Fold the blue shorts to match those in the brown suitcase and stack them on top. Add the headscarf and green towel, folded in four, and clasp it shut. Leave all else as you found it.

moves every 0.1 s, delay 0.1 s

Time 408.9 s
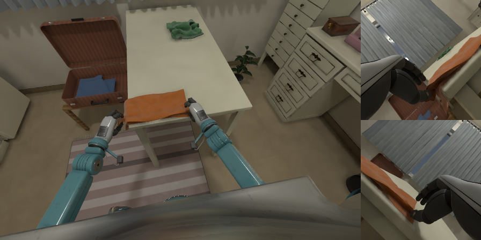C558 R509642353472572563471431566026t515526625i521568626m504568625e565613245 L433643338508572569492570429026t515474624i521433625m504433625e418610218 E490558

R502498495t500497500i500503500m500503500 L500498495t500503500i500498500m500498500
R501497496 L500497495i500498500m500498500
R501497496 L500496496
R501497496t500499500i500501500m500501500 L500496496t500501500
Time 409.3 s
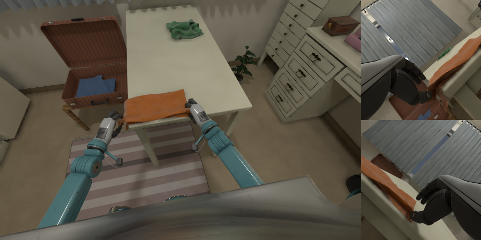C558 R510641350472572563470431566032t515523624i521570626m504570625e567613243 L433642336508572569492570429032t515477624i521430625m504430626e419610216 E490558

R502497496t500499500 L500497496t500501500m500499500
R502496496t500498500i500501500m500501500 L500496496t500502500i500499500
R501496496t500499500 L500496496
R501497496t500499500i500501500m500501500 L500496496i500499500m500499500
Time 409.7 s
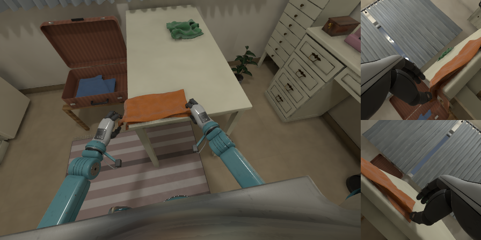C558 R511640349472572563471431566034t515522624i521571626m504571625e569613241 L434640334508572569492570429034t515478624i521429625m504429626e419609213 E490558

R501497496 L500496496
R501497496t500499500i500501500m500501500 L500496496t500501500i500499500m500499500
R502497496 L500497496
R502496496t500498500i500501500m500501500 L501496496t500501500i500499500m500499500
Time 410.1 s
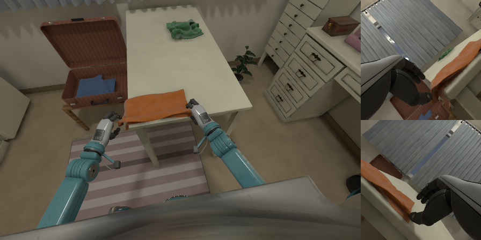C558 R511638347472572563471431566036t515522624i521572626m504572626e570612240 L433639332508572569492570429036t515479624i521428625m504428626e419609211 E490558

R501496497 L501496496
R501497497i500501500m500501500 L500496496t500501500i500499500m500499500
R502497496 L500497496
R502497496t501499500i500501500m500501500 L500497496t500502500i500499500m500499500
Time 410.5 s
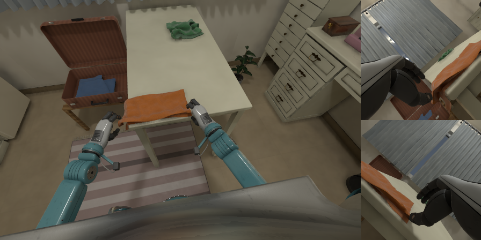C558 R512637346472572563471431566038t515520624i521573626m504573626e571612239 L434637331508572569492570429037t515479624i521427625m504427626e419609210 E490558

R501497496i500501500m500501500 L500496496
R501496496t500499500i500502500m500502500 L500496496i500499500m500499500
R501496496t500499500i500501500m500501500 L500496496
R502497497 L500496496
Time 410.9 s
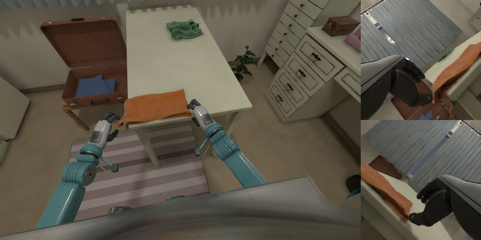C558 R512636344472572563471431566040t515519624i521574626m504574626e572612237 L434636329508572569492570429040t514481624i521426625m504426626e419608208 E490558

R501498498
hold
hold
hold
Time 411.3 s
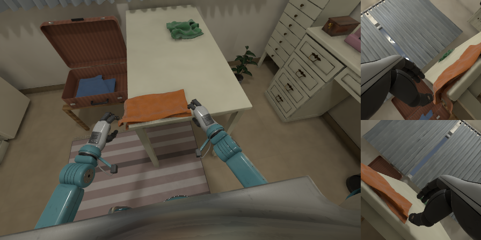C558 R513635343472572563470431566041t515519624i521575626m504575626e573612236 L434635328508572569492570429040t514481624i521425625m504425626e419608207 E490558

R497497509495501498500t500497500i500503500m500503500 L498493499499500500500t501503501i500497500m500497500
R494495517490503496500t500498500i500502500m500502500e512499535 L496486498498500500500
R492494521488503495500t500495500i500505500m500505500 L495483498497500500500t500505500i500495500m500494500
R492494521487503495500t500498500i500501500m500501500 L495483497t500501500i500499500m500498500
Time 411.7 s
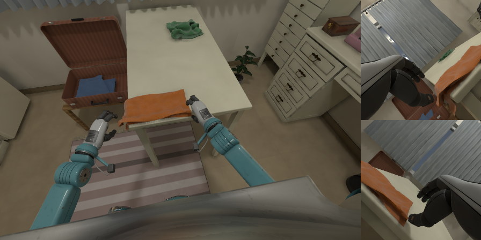C558 R511633348477580555470440574046t515517624i521577626m504578626e576611248 L432630327508574567492568427047t515484625i522422625m504422626e418608206 E490558

R492494520487502495500t500494500i500506500m500506500 L496482497498500501500t500506500i500494500m500495500e501500498
R492494520487502495500t500498500i500501500m500501500 L495482498497500501500t500502500i500498500m500499500
R493495520488503495500t500493500i500506500m500506500 L496483499t500506500i500493500m500494500
R492497520488503495500t500498500i500501500m500501500 L496485499498500500500t500502500i500499500m500498500
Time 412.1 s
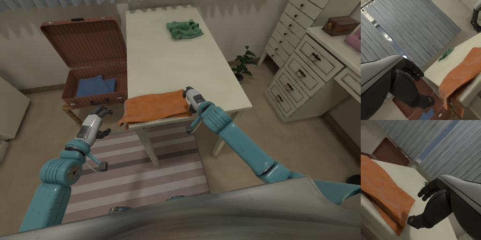C558 R508632356484589542469455584053t515513624i521581626m504581626e575610261 L430623326507576565492565425054t515488625i522419626m504419626e418608205 E490558

R492502519487502496500t500495500i500505500m500505500 L499487501t500505500i500495500m500495500
R492506520487502496500t500498500i500502500m500502500 L501489504499500500500t500502500i500498500m500498500
R492509520487502496500t500496500i500504500m500504500e485486534 L502491506499500500500t500505500i500496500m500496500
R491509519487502496500e488481536 L501491505499500500500t500503500
